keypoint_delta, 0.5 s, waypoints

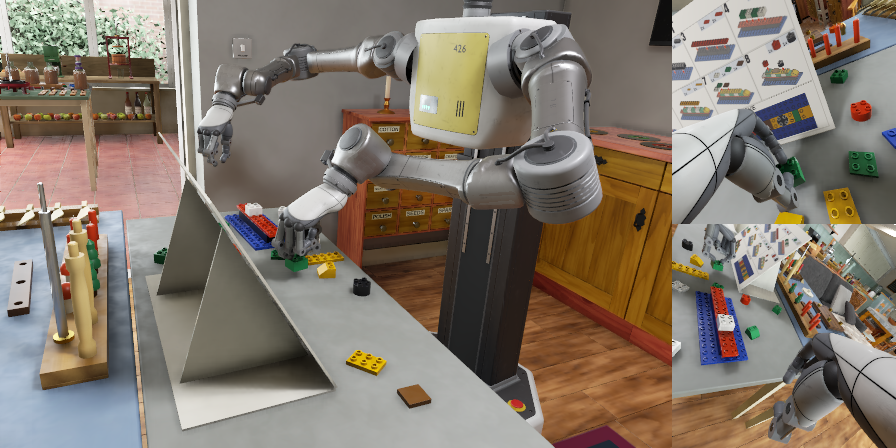R -292 300 1283, 0 100 0, -31 0 -95, 15, tips 16 28 122, 17 73 124, 7 47 80, -11 44 71. L -56 373 863, -10 99 11, 76 0 65, 6, tips 17 -34 122, 19 -65 124, 7 -47 73, -11 -44 65. Base. Camera 414, 2 33 94, 100 -5 0

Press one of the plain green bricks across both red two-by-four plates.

R500500500498500496501500505t500500500i500500500m500500500r500500499 L455470597500501496507501506t500495499i501504498m500499495r500499496 B500500500
